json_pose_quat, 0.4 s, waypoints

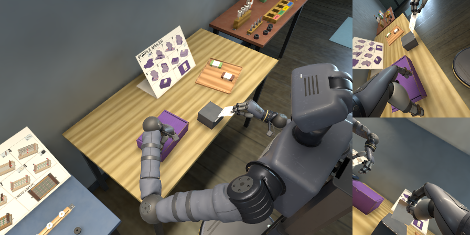R 393 -258 181, 79 29 -53, 50 18 85, 0, tips 15 42 123, 23 53 125, 7 53 125, -10 42 56, -22 41 51. L 516 123 173, -4 17 -98, -23 96 17, 90, tips 15 6 124, 23 -99 126, 6 -99 125, -10 -40 66, -21 -39 60. Base. Camera 40 546 1161, 43 -45 -78, -72 -69 0
{"right": {"position": [0.393, -0.258, 0.181], "rotation": [0.278, 0.502, 0.718, 0.395], "gripper": 0.000, "thumb": [0.015, 0.042, 0.123], "index": [0.023, 0.053, 0.125], "middle": [0.007, 0.053, 0.125], "ring": [-0.010, 0.042, 0.056], "little": [-0.022, 0.041, 0.051]}, "left": {"position": [0.516, 0.123, 0.173], "rotation": [0.012, 0.116, -0.989, -0.086], "gripper": 0.090, "thumb": [0.015, 0.006, 0.124], "index": [0.023, -0.099, 0.126], "middle": [0.006, -0.099, 0.125], "ring": [-0.010, -0.040, 0.066], "little": [-0.021, -0.039, 0.060]}, "base": [0.000, 0.000, 0.000]}

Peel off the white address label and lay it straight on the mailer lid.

{"right": {"position": [0.392, -0.258, 0.183], "rotation": [0.278, 0.502, 0.717, 0.396], "thumb": [0.016, 0.053, 0.119], "index": [0.022, 0.046, 0.122], "middle": [0.006, 0.047, 0.121], "ring": [-0.010, 0.044, 0.055], "little": [-0.022, 0.042, 0.050]}, "left": {"gripper": 0.089, "thumb": [0.015, 0.006, 0.125]}}
